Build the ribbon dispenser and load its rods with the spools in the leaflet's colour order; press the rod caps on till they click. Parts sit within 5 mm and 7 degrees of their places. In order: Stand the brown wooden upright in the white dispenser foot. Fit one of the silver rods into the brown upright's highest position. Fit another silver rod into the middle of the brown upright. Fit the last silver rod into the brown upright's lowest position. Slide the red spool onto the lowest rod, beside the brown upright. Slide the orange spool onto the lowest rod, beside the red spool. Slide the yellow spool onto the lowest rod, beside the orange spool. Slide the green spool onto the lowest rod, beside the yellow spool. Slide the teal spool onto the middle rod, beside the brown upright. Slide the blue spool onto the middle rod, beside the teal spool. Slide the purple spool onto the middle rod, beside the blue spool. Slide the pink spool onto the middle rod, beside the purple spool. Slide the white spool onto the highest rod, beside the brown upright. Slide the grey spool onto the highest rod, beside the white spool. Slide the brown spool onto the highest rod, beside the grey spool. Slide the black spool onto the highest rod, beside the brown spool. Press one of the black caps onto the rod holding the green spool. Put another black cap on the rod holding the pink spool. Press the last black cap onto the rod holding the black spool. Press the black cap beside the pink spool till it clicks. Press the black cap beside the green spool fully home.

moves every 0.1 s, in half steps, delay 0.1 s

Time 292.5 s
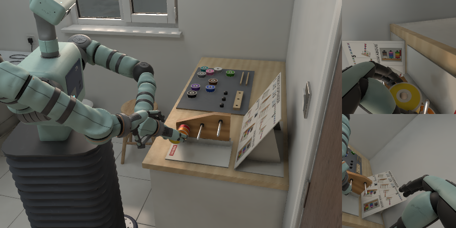C530 R479632455536587535563450560080t513490603i518589604m503590605e393562420 L497685522516567573404495526049t513493605i518431605m504431605e465632568

L502556510504498498500
L504558514504498498500
L505542522
L507518532
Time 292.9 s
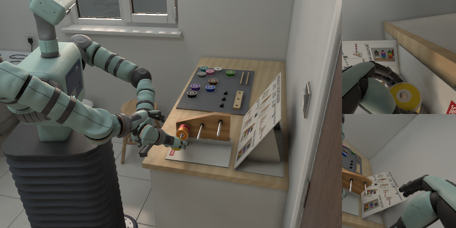C530 R479632455536587535563450560080t513490603i518589604m503590605e393562420 L498696523516564575403494525049t513493605i518431605m504431605e462639566

L507500536
L507496534
L509496540
L512494554
